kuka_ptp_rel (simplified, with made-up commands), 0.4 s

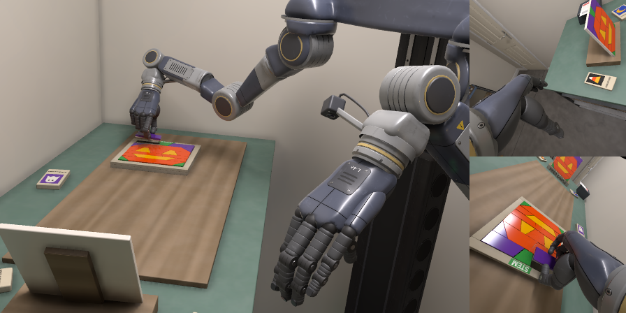R joints 84 55 -15 44 49 -114 -107, 264 -632 52, 0 1 -100, 71 71 1, 14, tips 17 26 107, 17 66 109, 7 45 63, -10 43 56, -22 42 50. L joints 52 55 -49 105 40 -98 20, 517 277 199, 0 0 -100, -100 0 0, 96, tips 15 12 123, 21 -106 124, 4 -106 125, -13 -107 122, -28 -104 102. Torso joints 621. Base. Camera 911 596 517, -58 -73 -35, -80 60 7

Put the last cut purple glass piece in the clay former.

R: PTP_REL {A1 0.49, A2 4.68, A3 -0.70, A4 -9.78, A5 -0.92, A6 2.03, A7 -6.46}
R: GRIP(0.0)
